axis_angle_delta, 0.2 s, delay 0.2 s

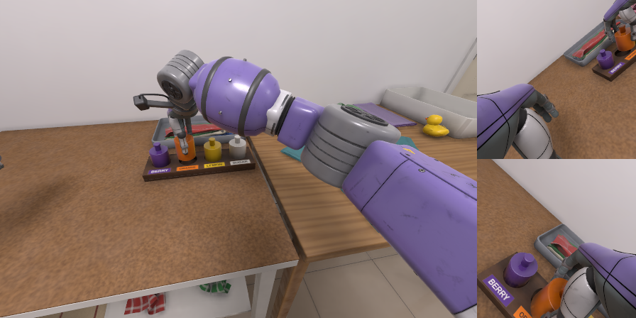R 696 44 92, 2 0 -100, 98 21 2, 44, tips 15 12 125, 21 71 126, 4 73 125, -13 66 122. L 524 364 162, 3 -1 -100, -99 14 -3, 72, tips 15 -3 124, 21 -90 126, 4 -90 125, -13 -91 121. Base. Head -11 35. Camera 213 -17 367, 80 -16 -58, -20 -98 0

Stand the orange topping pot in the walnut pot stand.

right position: 1.9 0.0 -1.4; rotation: 0.00 -0.07 -1.00 1.3; gripper: 2.9; thumb: 0.1 1.6 -0.1; index: 0.0 -1.1 -0.2; middle: 0.0 -0.5 -0.1; ring: 0.0 -0.1 0.0
left position: 0.0 0.0 0.0; gripper: 7.2; thumb: 0.0 0.0 0.0; index: 0.0 0.0 0.0; middle: 0.0 0.0 0.0; ring: 0.0 0.0 0.0
base: 0.0 0.0 0.0
